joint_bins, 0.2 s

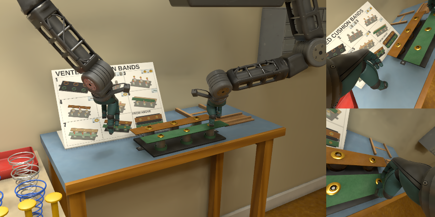R joints -10 24 -81 105 -43 -94 112, 136 -55 59, 4 -2 -100, 89 -46 4, 8, tips 18 30 106, 18 63 108, 6 43 74, -10 40 66. L joints -12 88 -81 125 -64 -42 121, 112 332 110, -1 -1 -100, -94 34 0, 51, tips 15 -14 125, 24 -80 125, 7 -80 125, -10 -40 66. Torso joints 634. Base. Camera -888 511 500, 89 -32 -31, -34 -94 0

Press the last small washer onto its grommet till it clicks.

128 128 128 128 128 128 128 16 128 128 128 129 127 127 128 128 128 128 128 128 128 128 128 128 128 128 128 135 128 128 128 128 128 128 128 128 128 128 128 128 128 128 128 128
